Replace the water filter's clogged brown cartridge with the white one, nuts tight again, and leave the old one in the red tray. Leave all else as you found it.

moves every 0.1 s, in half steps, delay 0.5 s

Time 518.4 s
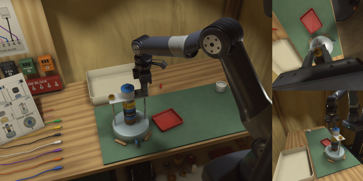C540 R499677462500600500506500400034e556585409

hold
R504498499500454500487
R504498499500408500500
R502498499500392500500
R504498501500390500500
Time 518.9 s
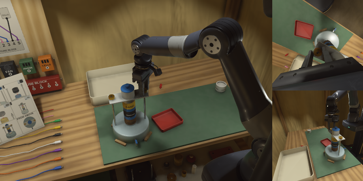C540 R499677462501600500449500414034e556585409

R504498499501390502500
R504498499500390500500
R504498499500390500500
R504498499500390500500
R504498499500390500500
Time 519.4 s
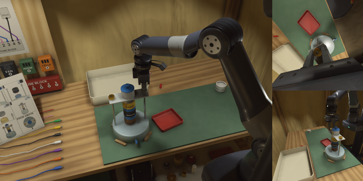C540 R499677462501600500512500401027e556585409

R504498499500390500500
R504498499500392500500
R504498499500390500500
R504498499500390500500
R504498499500390500500
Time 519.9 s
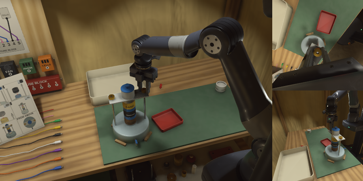C540 R499677462500600500592500461027e556585409

R504498499500392500500
R504498501500390500500
R504498501500392500500
R504498501500392500500
R504498499500390500500
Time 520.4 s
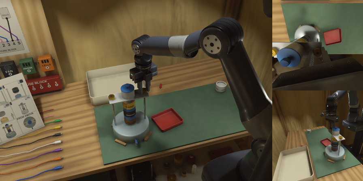C540 R499677462500600500581500559027e556585409

R504498499500388500500
R504498501500390500500
R504498501500392500500
R504498501500392500500
R504498501500390500500
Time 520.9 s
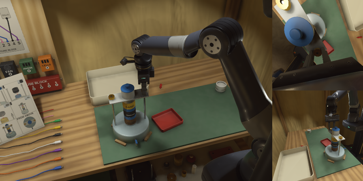C540 R499677462500600500490500599027e556585409

R504498501500390500500
R504498501502390499500
R504498501502390499500
R504498501500398500500
R504498501500438500500
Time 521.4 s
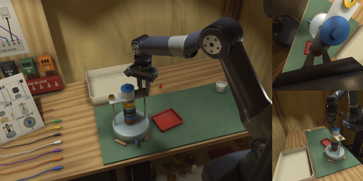C540 R499677462500600500414501550027e556585409

R504498501500480500500
hold
hold
R502498499500500500500
hold
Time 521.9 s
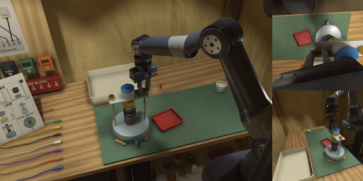C540 R499677462500600500415500448027e556585409

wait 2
R504498501500548500510
R504498501500594500507
R504498499500608500500
R501498497500608500500
R501498497500608500500
R502498499500610500500
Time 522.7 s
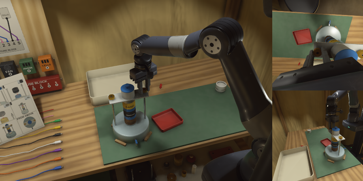C540 R499677462501600500417500444027e556585409

R504498499500610500500
R504498499500610500500
R502498499500608500500
R502498499500608500500
R502498499500608500500
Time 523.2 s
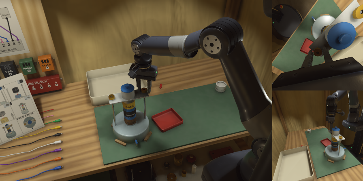C540 R499677462501600500404501527034e556585409

R504498499502610499500
R504498499502610499500
R502498499501608502500
R502498499501608502500
R504498499500610500500
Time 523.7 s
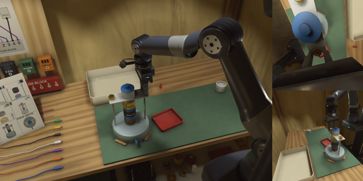C540 R499677462500600499485501599034e556585409

R503498497500610500500
R502500499500610500500
R502498499501610502500
R504498499501610502500
R504498499500610500500
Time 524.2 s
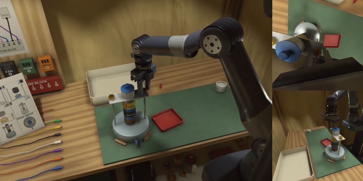C540 R499677462500600500577500563034e556585409

R502498499500608500500
R502498499501608502500
R504498499501608502500
R504498499500610500500
R502498499500610500500
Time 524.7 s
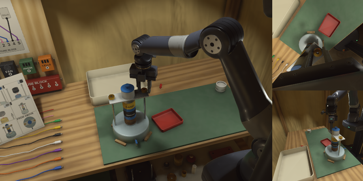C540 R499677462500600500594500465034e556584409

R501498497500610500500
R503498497500602500500
R504498499500562500500
R502498499500522500500
hold
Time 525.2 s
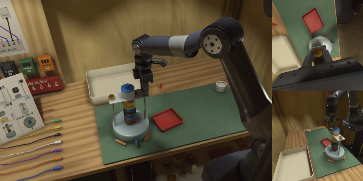C540 R499677462500600500517500401034e556585409

hold
R504498499501454502487
R504498499501408502500
R504498499500392500500
R503498501500390500500
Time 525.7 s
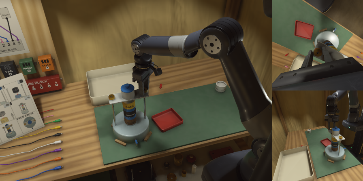C540 R499677462501600500449500414034e556585409

R502498499500390500500
R502498499500390500493
R502498499500390500504
R504498499500390500500
R504498499500392500500
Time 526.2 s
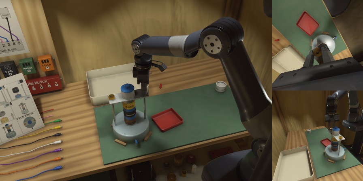C540 R499677462500600500502500400027e556585409

R504498499500390500500
R504498499500390500500
R504498499500392500500
R504498499500392500500
R504498499500390500500
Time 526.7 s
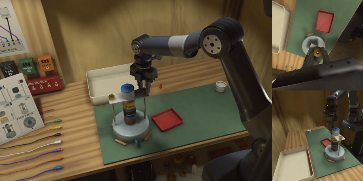C540 R499677462500600500582500443027e556585409

R504498499500390500500
R504498499500390500500
R504498499500390500500
R504498499500390500500
R504498501500390500500
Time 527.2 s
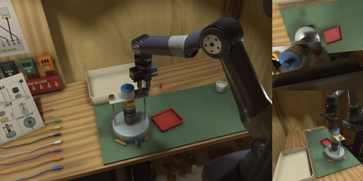C540 R499677462500600500586500551027e556585409

R504498501500392500500
R504498501500392500500
R504498501500390500500
R504498501500390500500
R504498501502392499500
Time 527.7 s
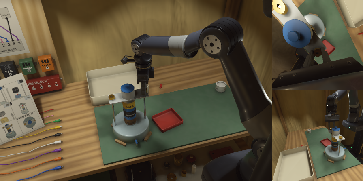C540 R498677462500600500499500600027e556585409

R504498501502392499500
R504498501500390500500
R504498501500390500500
R504498501502398499500
R504498501502436499500
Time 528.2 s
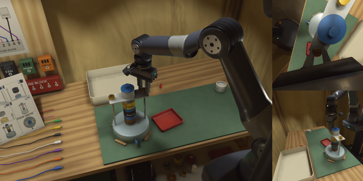C540 R499677462500600499413500550027e556585409

R504498501500478500500
hold
hold
hold
R504498501500548500510
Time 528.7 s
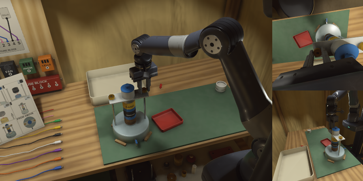C540 R499677462500600500408500460027e556585409

R504498501500594500507
R503498501500610500500
R501498497500610500500
R501498497500610500500
R502498499500610500500
R502498499500610500500
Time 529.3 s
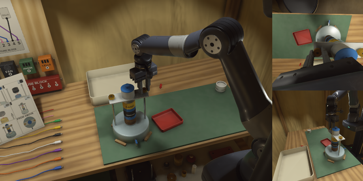C540 R499677462500600500411500455030e556585409

R504498499500610500500
R504498499500608500500
R502498499500610500500
R502498499500612500500
R502498499500610500500
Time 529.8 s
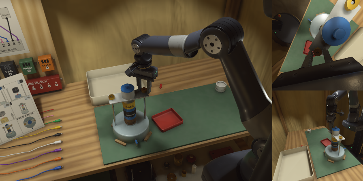C540 R499677462500600500416500555034e556585409

R504498499500610500500
R504498499500608500500
R502498499500608500500
R502498499500610500500
R501500497501610502500
